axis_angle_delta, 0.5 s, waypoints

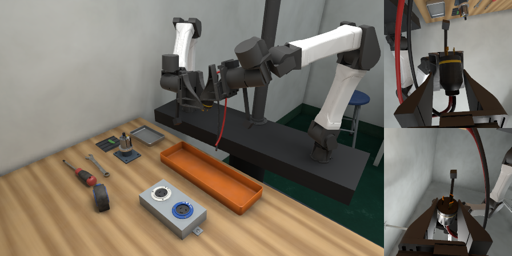R 320 -14 1065, 11 99 9, -99 12 -12, 37. L 312 -7 1098, 4 -95 -31, 100 1 9, 56. Camera 928 433 1433, -66 -55 -51, -63 77 -1

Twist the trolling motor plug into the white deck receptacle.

right position: -0.1 0.0 0.0; rotation: 0.15 -0.08 0.99 0.4; gripper: 2.7
left position: 0.0 0.0 -0.2; rotation: 0.55 0.27 -0.79 0.5; gripper: 5.6
